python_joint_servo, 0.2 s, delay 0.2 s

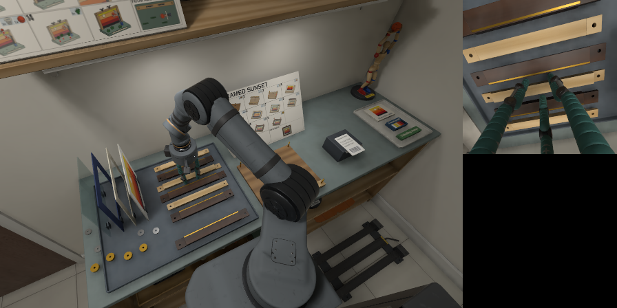R joints 38 -60 58 89 -10 39 -19, 572 63 27, 0 0 -100, -52 86 0, 49. Torso joints 758. Base. Head -26 50. Camera 10 136 827, 57 -28 -77, -43 -90 0
arm.servo_j([0.655, -1.044, 1.008, 1.552, -0.170, 0.677, -0.332])
arm.gripper.move(0.049)
torso.move(0.758)
base.move(0.000, 0.000, 0.000)
head.move(-0.447, 0.879)

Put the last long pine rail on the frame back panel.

arm.servo_j([0.657, -1.046, 1.023, 1.551, -0.165, 0.656, -0.326])
head.move(-0.445, 0.879)
